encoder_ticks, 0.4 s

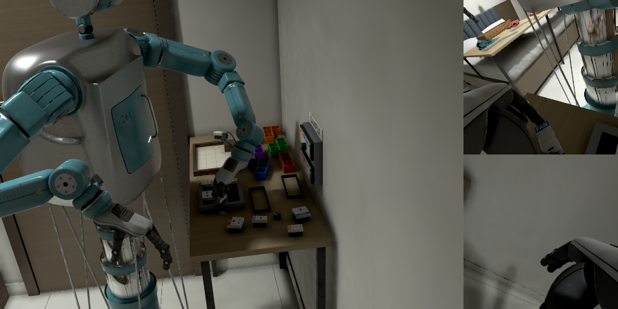R joints -47 46 40 144 48 -66 20, 276 -391 237, 0 0 -100, 100 0 0, 96, tips 15 -12 123, 21 106 124, 4 106 125. L joints 68 37 -108 89 -65 50 112, 309 127 79, -26 8 -96, 27 96 1, 24, tips 15 -20 124, 16 -74 125, 7 -43 64. Torso joints 416. Base. Camera 683 -1116 841, -23 87 -43, 97 21 -8
1513,2567,2508,3684,2591,1299,2271,96,15,-12,123,21,106,124,4,106,125,2826,2467,817,3062,1313,2612,3324,24,15,-20,124,16,-74,125,7,-43,64,416,0,0,2048

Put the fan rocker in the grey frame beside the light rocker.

1513,2567,2508,3683,2590,1299,2271,96,15,-12,123,21,106,124,4,106,125,2820,2634,787,3165,1268,2344,3601,9,17,-39,120,17,-54,121,7,-44,63,416,0,0,2048
